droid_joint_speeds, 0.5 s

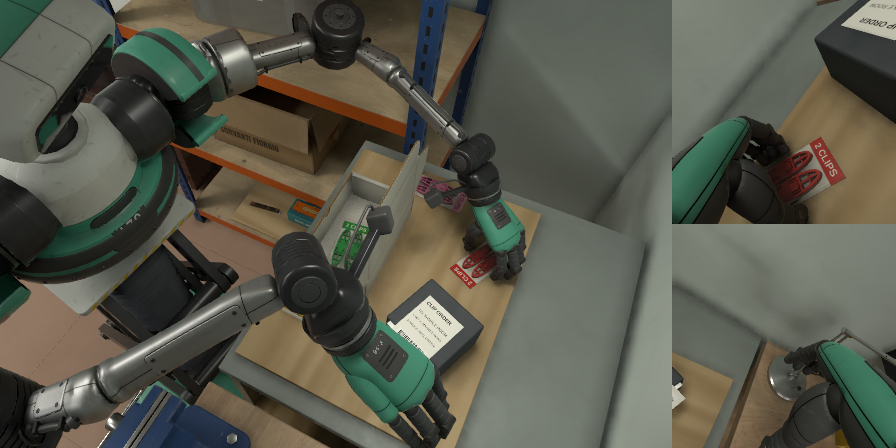R joints 112 15 -82 73 -110 86 -123, 599 3 291, 0 0 -100, 100 0 0, 96, tips 15 -12 123, 21 106 124, 4 106 125, -13 107 122, -28 104 102. L joints 93 68 -101 83 98 -39 -7, 584 377 27, 0 -4 -100, -95 31 -1, 62, tips 14 -7 124, 21 -81 126, 3 -86 125, -12 -81 122, -27 -82 109. Torso joints 268. Base. Camera 652 -163 888, -34 43 -83, 81 58 -3

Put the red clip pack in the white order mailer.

[0.00, 0.00, 0.00, 0.00, 0.00, 0.00, 0.00, 0.00, 0.000, 0.000, 0.000, 0.000, 0.000, 0.000, 0.000, 0.000, 0.000, 0.000, 0.000, 0.000, 0.000, 0.000, 0.000, 0.01, 0.01, 0.00, 0.02, -0.01, -0.01, 0.01, 0.60, 0.001, -0.016, -0.001, 0.000, 0.015, -0.001, 0.002, -0.003, 0.001, 0.000, 0.007, -0.001, 0.000, 0.005, 0.000, 0.000, 0.000, 0.000, 0.000]
